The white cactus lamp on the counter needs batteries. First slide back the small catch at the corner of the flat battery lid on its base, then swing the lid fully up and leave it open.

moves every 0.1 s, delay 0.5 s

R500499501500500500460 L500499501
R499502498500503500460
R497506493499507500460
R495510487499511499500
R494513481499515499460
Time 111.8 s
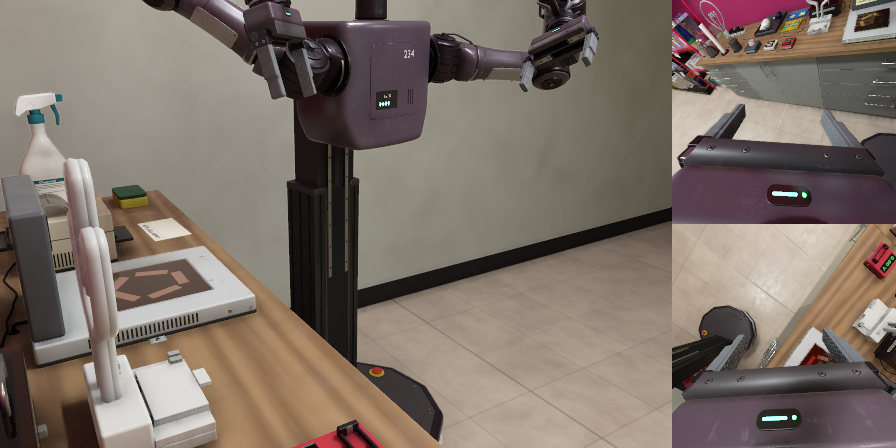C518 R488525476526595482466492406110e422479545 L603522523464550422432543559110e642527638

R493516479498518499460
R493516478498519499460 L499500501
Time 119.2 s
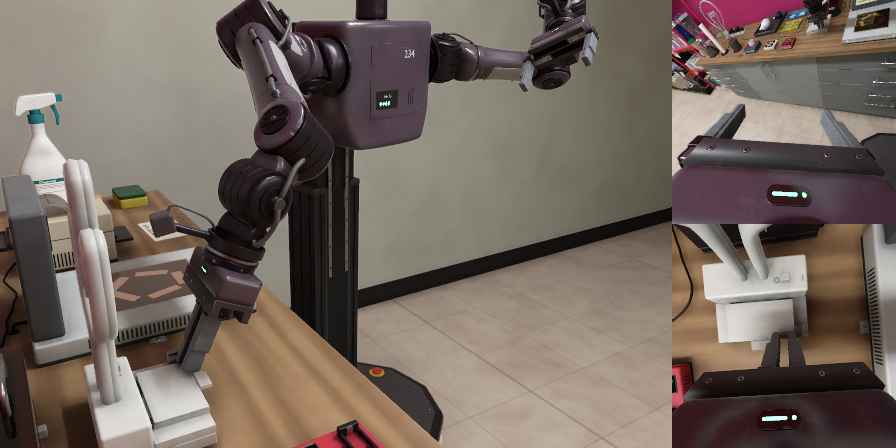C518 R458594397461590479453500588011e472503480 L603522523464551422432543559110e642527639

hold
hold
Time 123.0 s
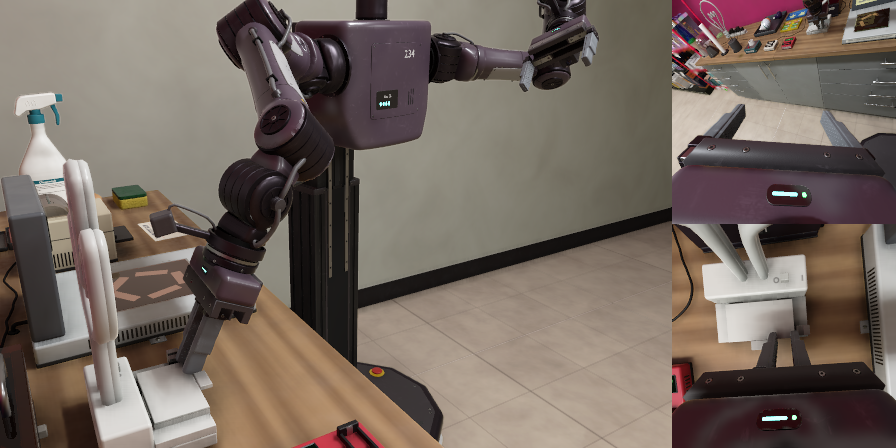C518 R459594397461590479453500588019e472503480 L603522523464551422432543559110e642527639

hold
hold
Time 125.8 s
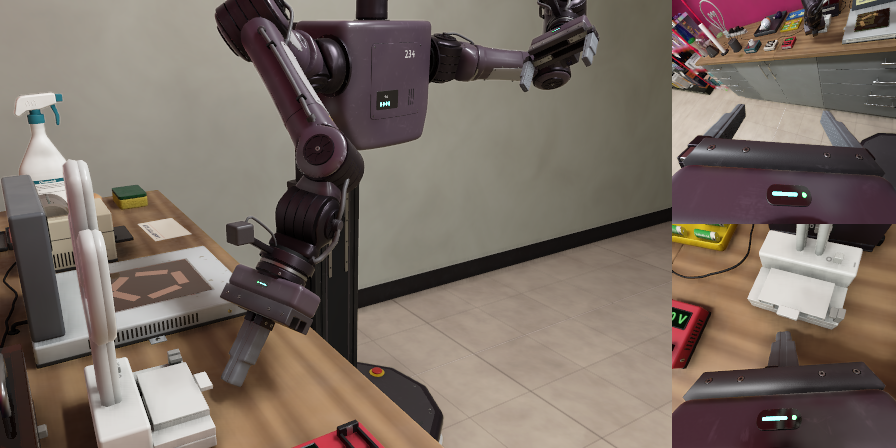C518 R471598393459576449422500563000e471498481 L603522523464551422432543559110e642527639

R499487502
R498484501
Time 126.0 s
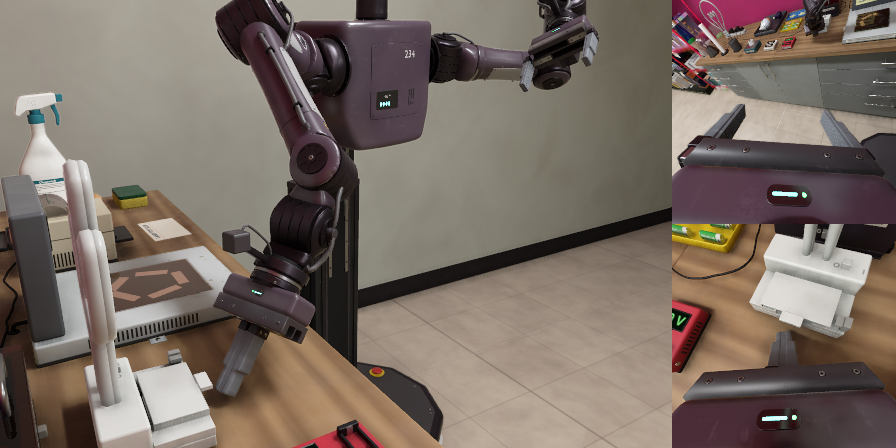C518 R469599391460574446420500560000e472499481 L603522523464551422432543559110e642527639

R496482500499500501500
R493480498
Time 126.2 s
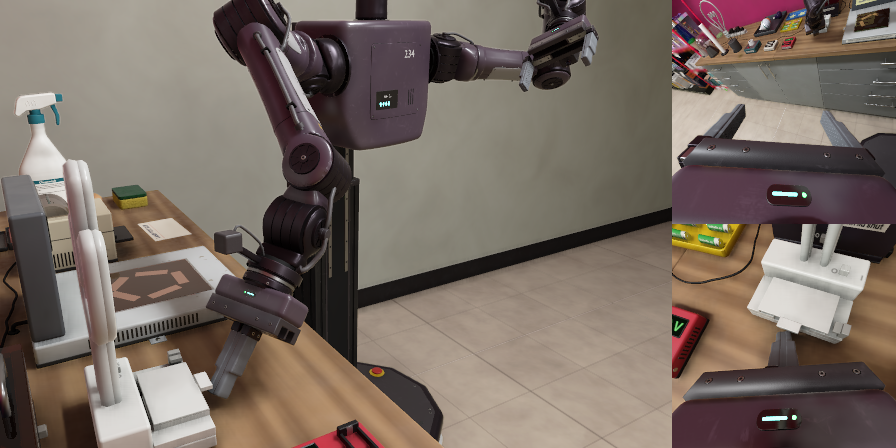C518 R468599390460574446420501560000e471500481 L603522523464551422432543559110e642527639

R490478497498500501500
R487479495498500501500
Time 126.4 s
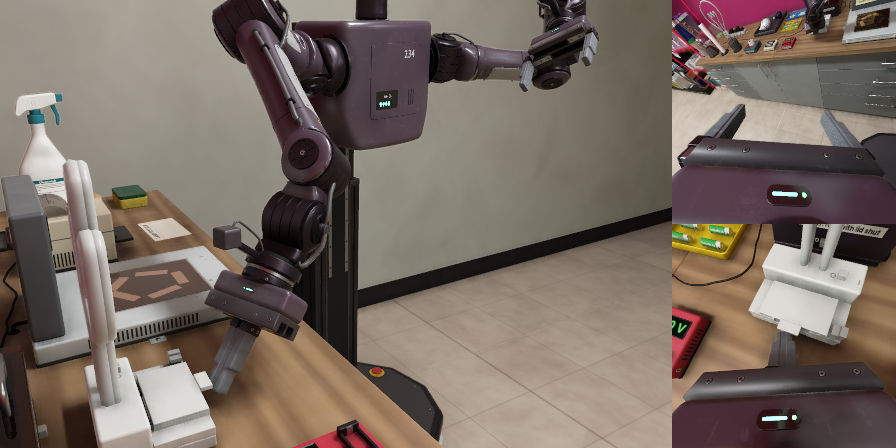C518 R468597390460574446420500560000e470499481 L603522523464551422432543559110e642527639

R485482494498500502500
R483485493
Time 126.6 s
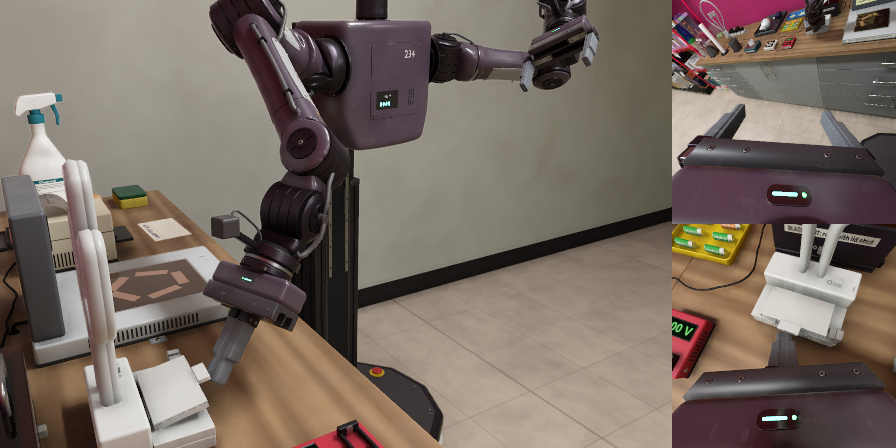C518 R467593390460574446420500560000e469497482 L603522523464551422432543559110e642527639

R483489492499500501500
R484492493
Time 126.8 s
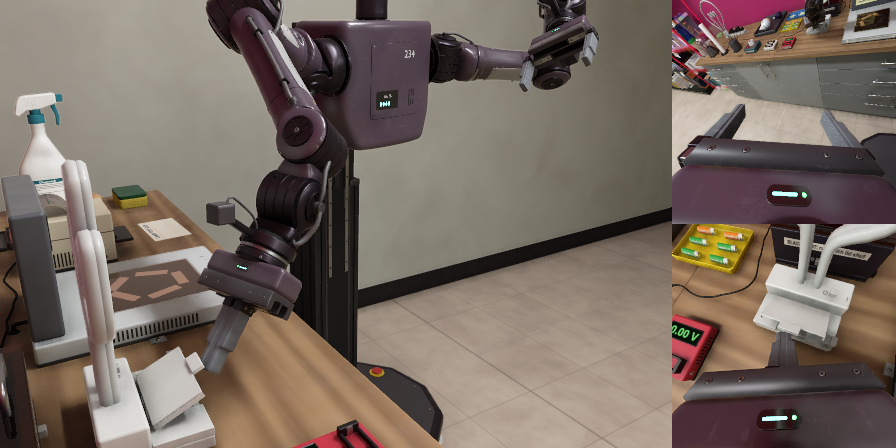C518 R466589389459573445420500560000e468495483 L603522523464551422432543559110e642527639

R487495494499500500500
R490497496
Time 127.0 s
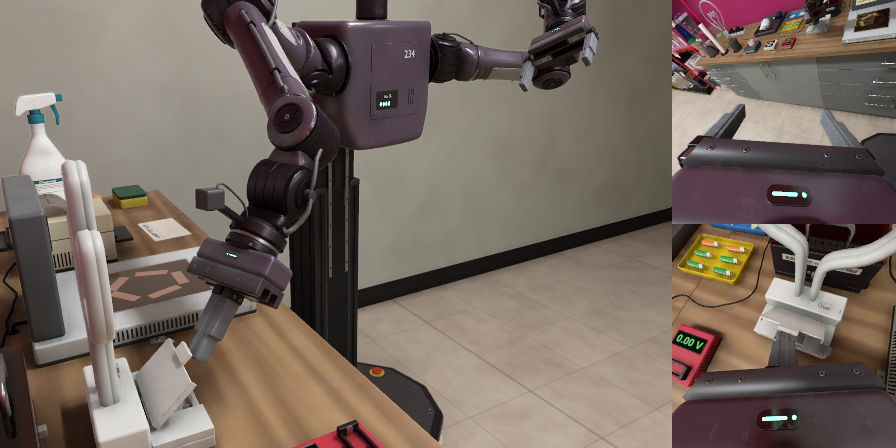C518 R463585388459572444420500560000e466494484 L603522523464551422432543559110e642527639

R491498497
R494498499
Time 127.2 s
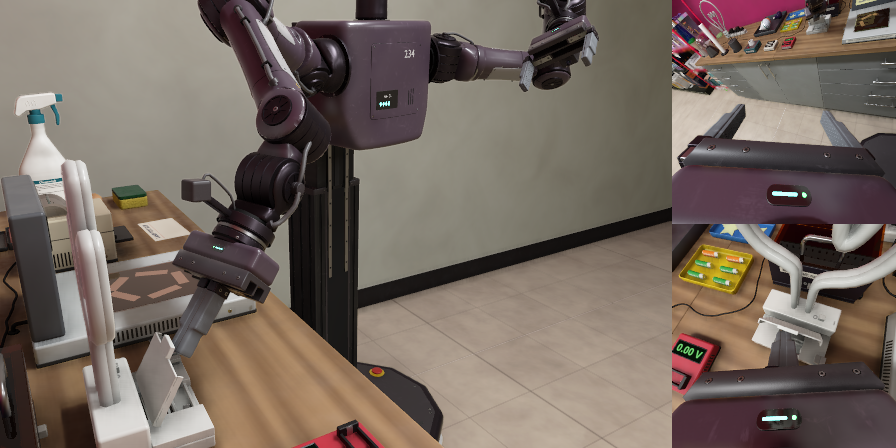C518 R459582386458571444420500560000e465493485 L603522523464551422432543559110e642527639

hold
hold
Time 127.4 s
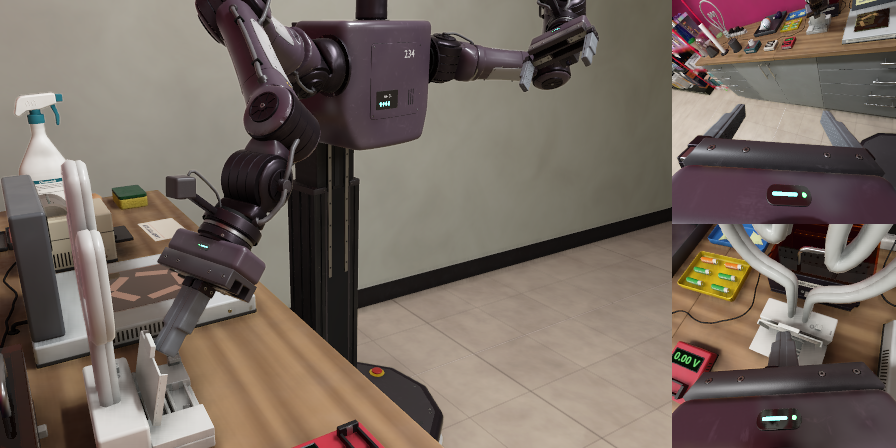C518 R455581384458571444420500560000e464493485 L603522523464551422432543559110e642527639

hold
hold
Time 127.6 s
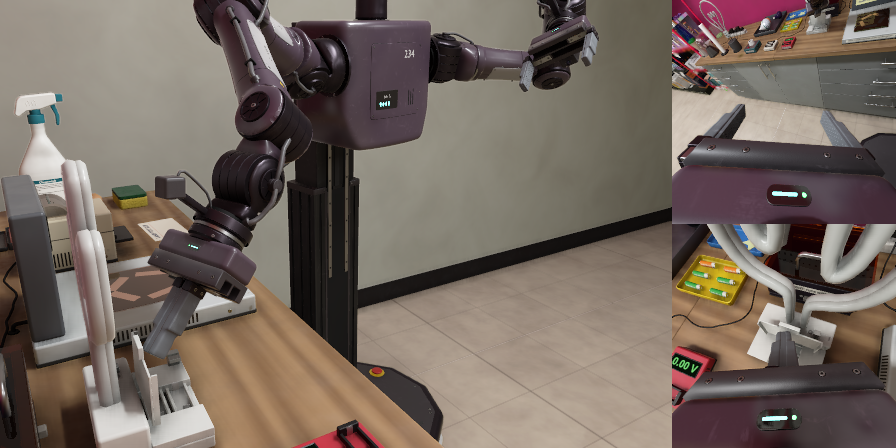C518 R453581383458571443420500560000e463494485 L603522523464551422432543559110e642527639

R500498501
hold
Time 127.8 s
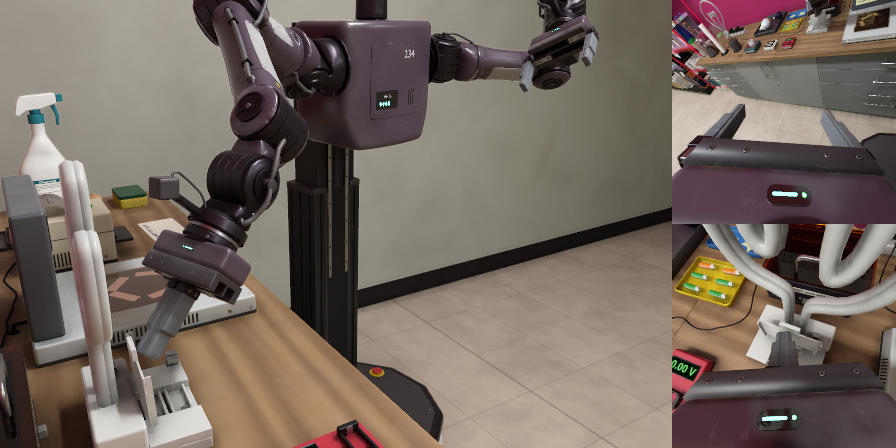C518 R452581382458571443420500560000e463494485 L603522523464551422432543559110e642527639

hold
hold
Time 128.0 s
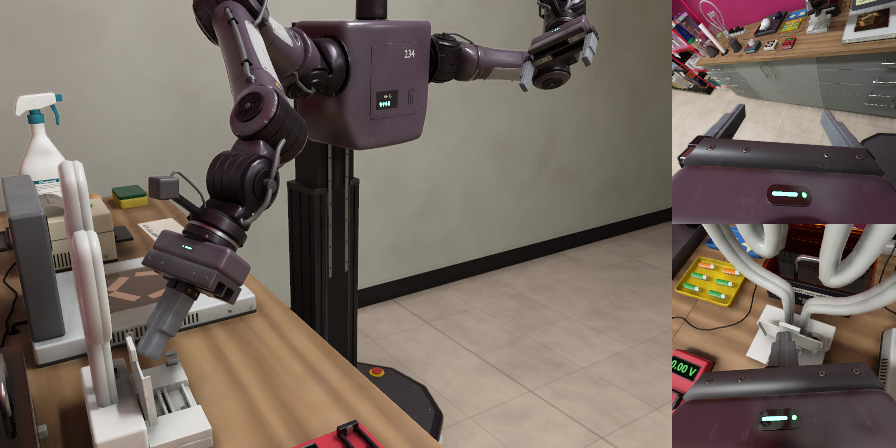C518 R452581382458571443420500560000e463494485 L603522523464551422432543559110e642527639

R505497504501500500540
R510495506501500499540
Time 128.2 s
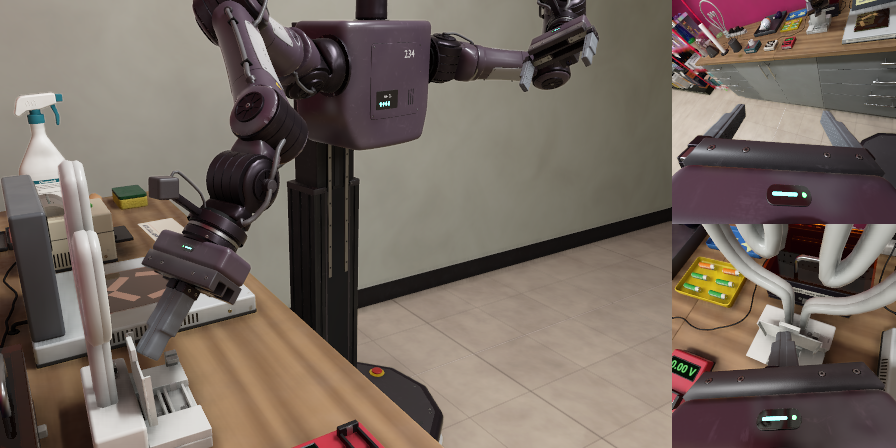C518 R452581382458571443420500560000e463494485 L603522523464551422432543559110e642527639

R518492510502499498540
R524489514504498497540
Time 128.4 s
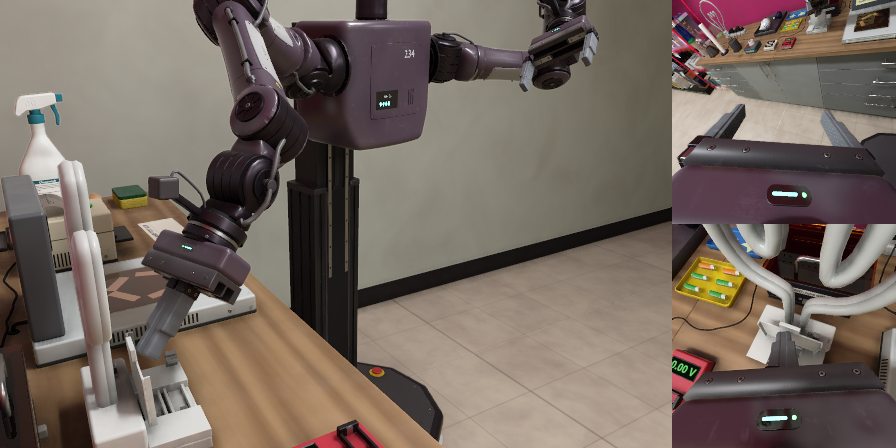C518 R452581382458571443420500560000e463494485 L603522523464551422432543559110e642527639

R526482516505497496540
R526476518506497496540
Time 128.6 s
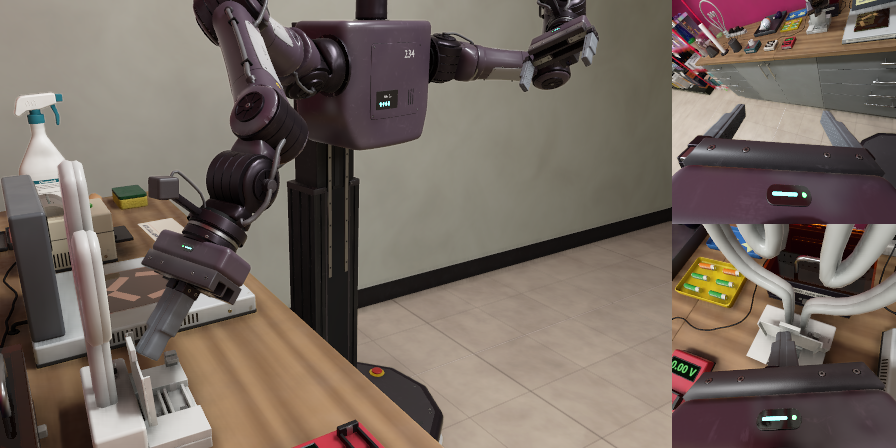C518 R452581382458571443420500560000e463494485 L603522523464551422432543559110e642527639

R524475518506497496540
R521478516505498497540
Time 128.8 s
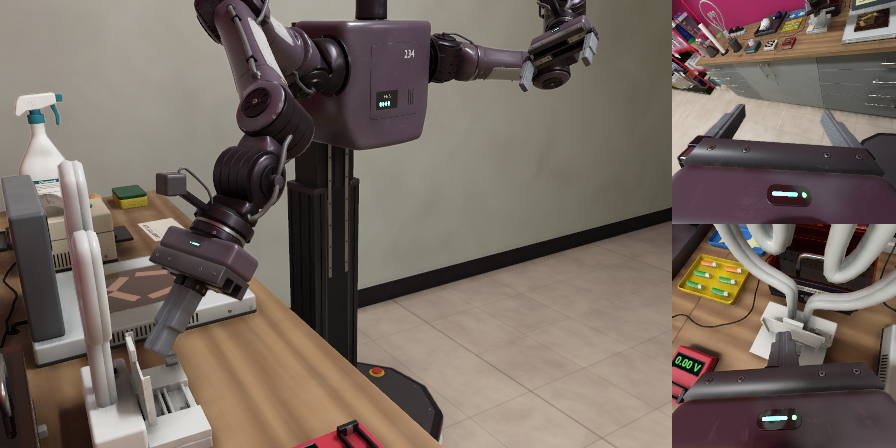C518 R455580383458572444420500560006e464494485 L603522523464551422432543559110e642527639

R515484511504498498539
R509489507
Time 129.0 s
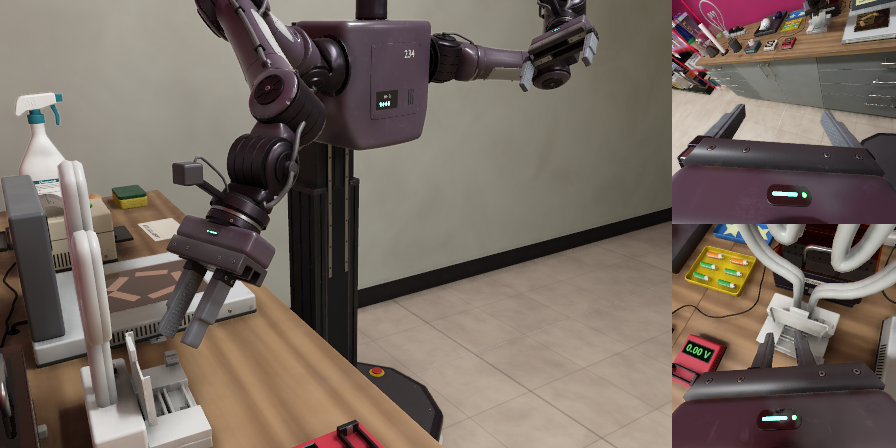C518 R461577386461575446419500558035e464491486 L603522523464551422432543559110e642527639

R503495504501500499500
R501498502
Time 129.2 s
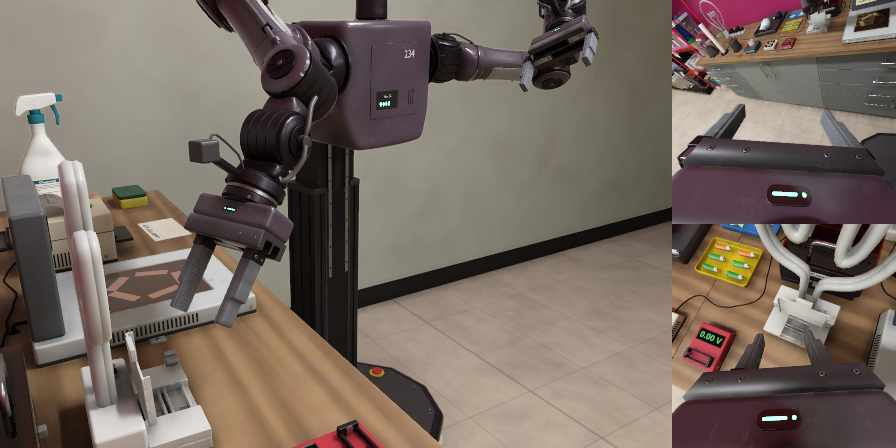C518 R466573389464577448418500557057e463487488 L603522523464551422432543559110e642527639

hold
hold
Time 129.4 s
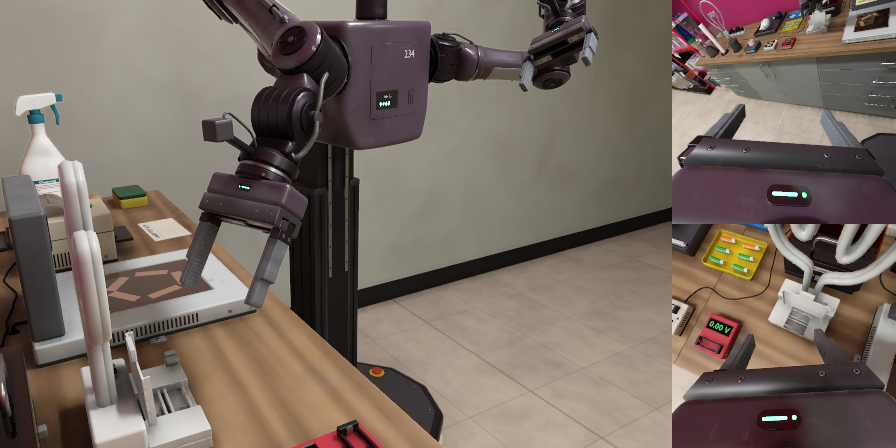C518 R471567393468581450416500555093e463484490 L603522523464551422432543559110e642527639

hold
hold
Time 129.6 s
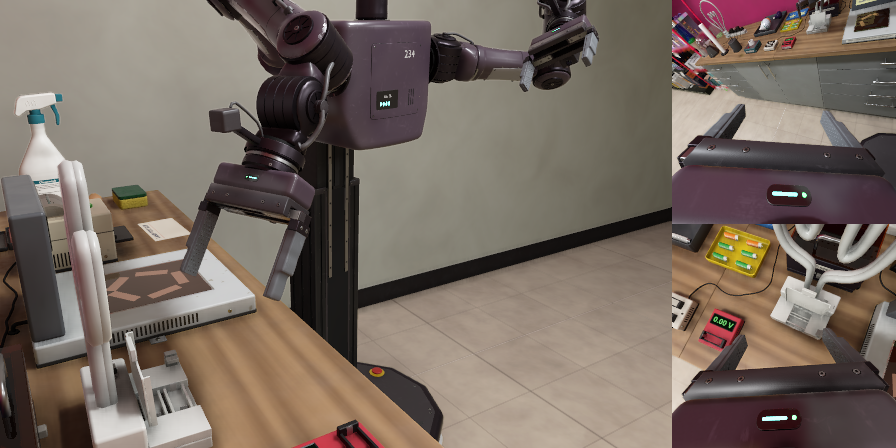C518 R473566394469581451416500554110e463483490 L603522523464551422432543559110e642527639

hold
hold
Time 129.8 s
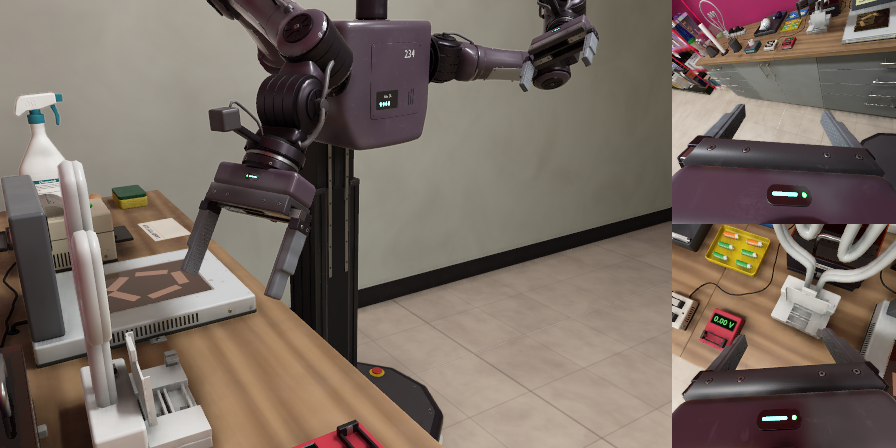C518 R473566394469582452416500554110e463483490 L603522523464551422432543559110e642527639

hold
hold
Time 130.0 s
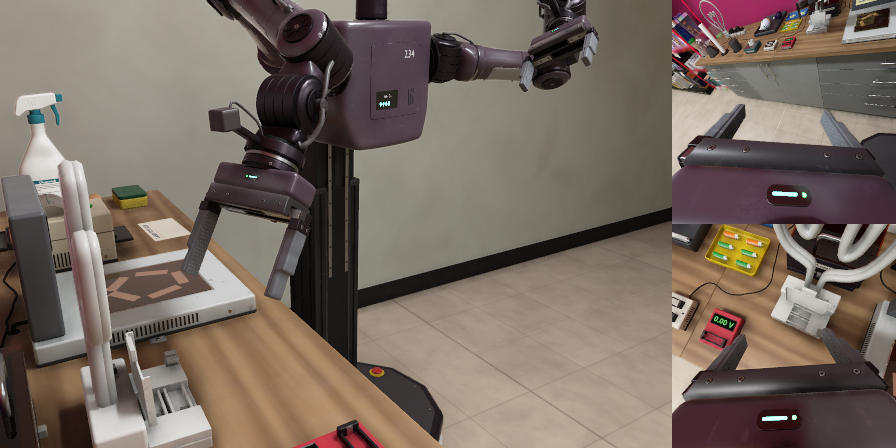C518 R473566394469582452416500554110e463483490 L603522523464551422432543559110e642527639

hold
hold
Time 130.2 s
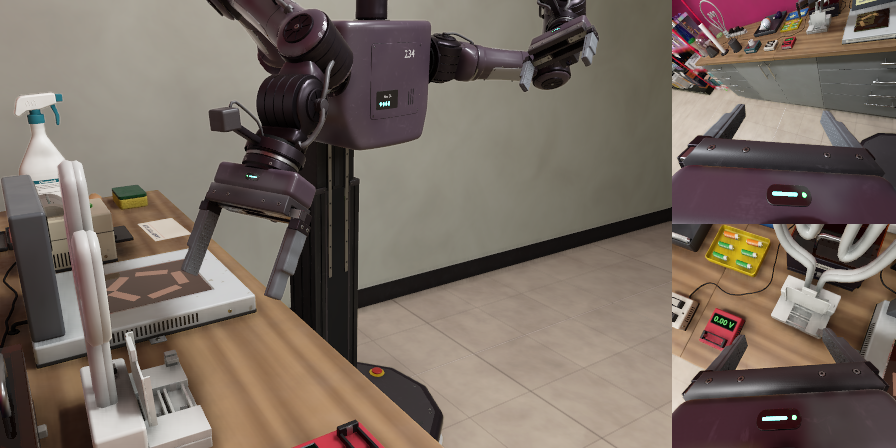C518 R473566394469582452416500554110e463483490 L603522523464551422432543559110e642527639

hold
hold
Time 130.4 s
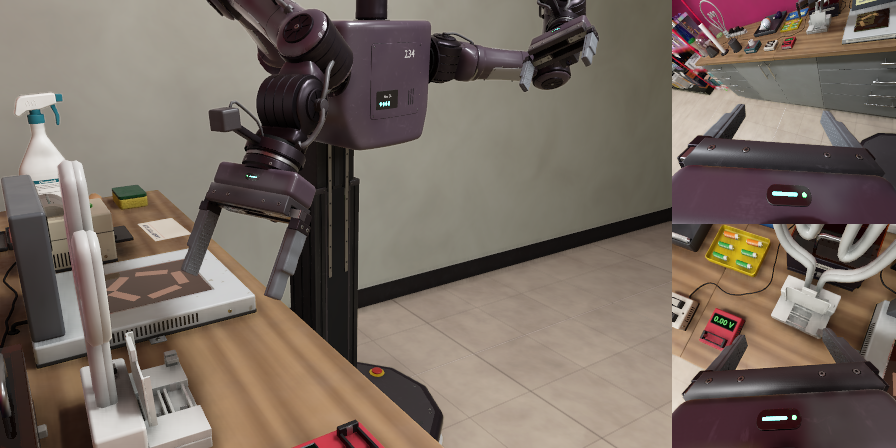C518 R473566394469582452416500554110e463483490 L603522523464551422432543559110e642527639

hold
hold
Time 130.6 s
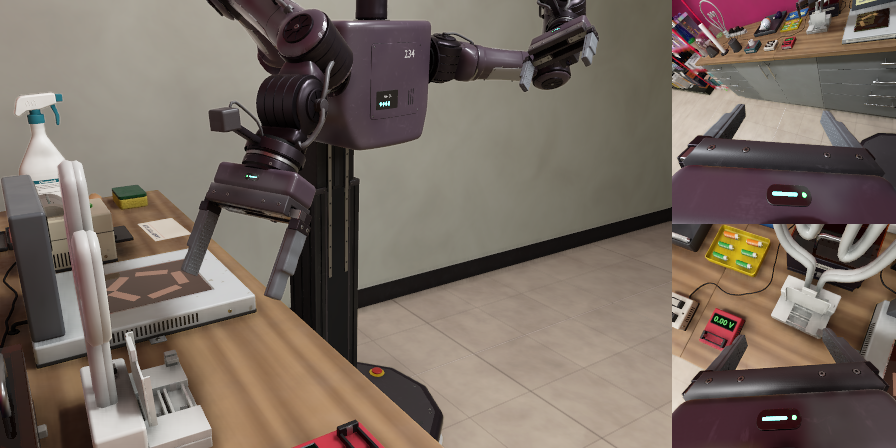C518 R473566394469582452416500554110e463483490 L603522523464551422432543559110e642527639

hold
hold
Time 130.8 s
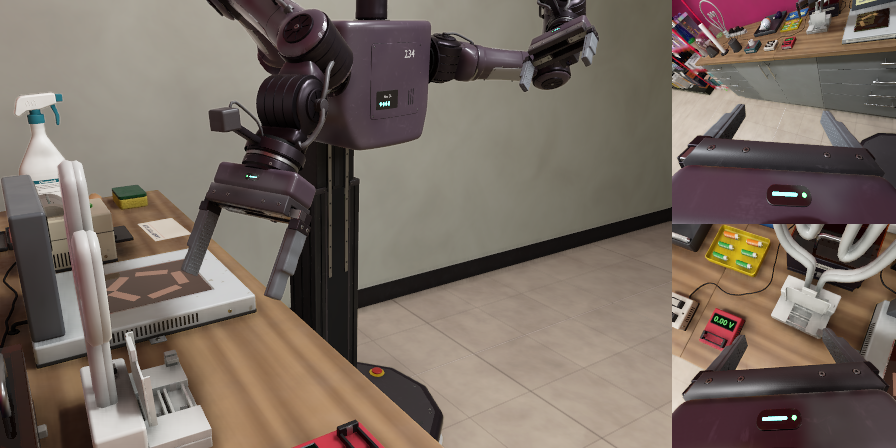C518 R473566394469582452416500554110e463483490 L603522523464551422432543559110e642527639

hold
hold
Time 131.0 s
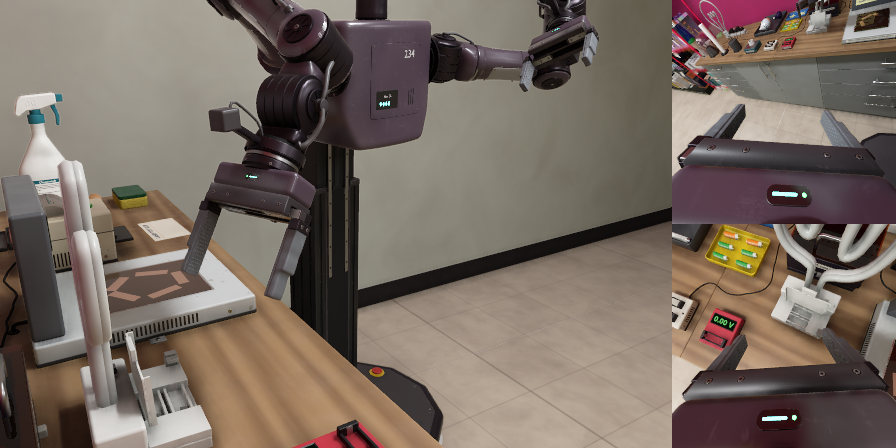C518 R473566394469582452416500554110e463483490 L603522523464551422432543559110e642527639

done
